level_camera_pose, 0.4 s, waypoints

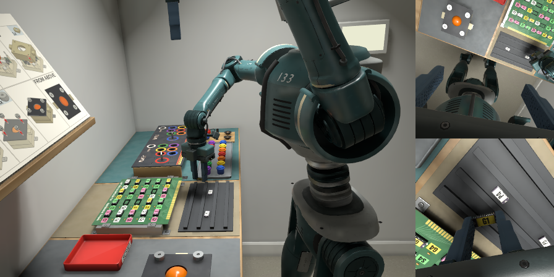R -64 549 1134, 0 100 0, 81 0 -58, 31. L -74 43 827, 0 100 0, -7 0 100, 110. Base. Camera 1482, -2 34 94, 100 7 0
R484637533500600500581500442031 L482511457500600500493500600110 B500500500

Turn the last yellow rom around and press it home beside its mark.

R463637525500600499597500524015
